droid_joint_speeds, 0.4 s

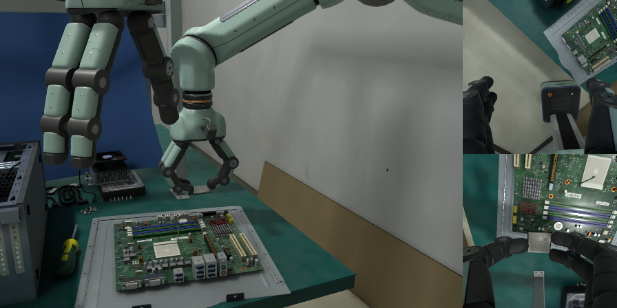R joints -7 67 -8 55 -34 70 -48, 763 -168 71, 0 0 -100, 76 65 0, 32, tips 0 -29 159, 15 26 160, -15 25 160. L joints -18 36 -18 79 -33 81 74, 656 230 304, 0 0 -100, 0 -100 0, 152, tips 0 92 177, 15 -91 178, -15 -91 178. Torso joints 509. Camera 382 625 409, 35 -89 -28, -93 -36 0

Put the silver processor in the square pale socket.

[-0.30, 0.13, -0.01, -0.17, 0.02, 0.17, 0.32, 0.89, 0.000, 0.000, 0.000, 0.000, 0.000, 0.000, 0.000, 0.000, 0.000, 0.00, 0.00, 0.00, 0.00, 0.00, 0.00, 0.00, 0.00, 0.000, 0.000, 0.000, 0.000, 0.000, 0.000, 0.000, 0.000, 0.000, 0.000]
